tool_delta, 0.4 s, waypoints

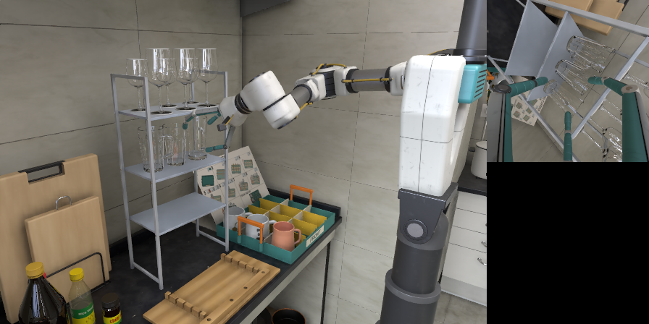R -126 251 1071, -62 52 59, -37 -86 36, 96, tips 0 -54 200, 47 27 200, -47 27 200. Base. Camera 746, 0 31 95, 100 -1 0

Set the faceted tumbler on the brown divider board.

R520512608500503498501t500500500i500500500m499500500 B500500500
